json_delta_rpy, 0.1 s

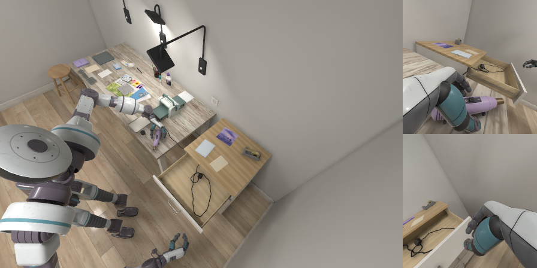R 627 -196 792, 17 82 -55, 98 -20 1, 14, tips 21 41 153, 30 75 155, 6 75 155. L 368 576 787, -6 -71 -70, -100 9 -1, 72, tips 22 -9 154, 29 -103 155, 6 -99 155. Camera 681 -316 2176, 5 56 -83, 100 0 6

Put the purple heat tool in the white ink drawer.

{"left": {"position": {"x": 0.0, "y": -0.2, "z": -0.4}, "grip": 0.54, "index": {"index_x": 0.0, "index_y": 1.7, "index_z": 0.0}, "middle": {"middle_x": 0.0, "middle_y": 1.5, "middle_z": 0.0}}}
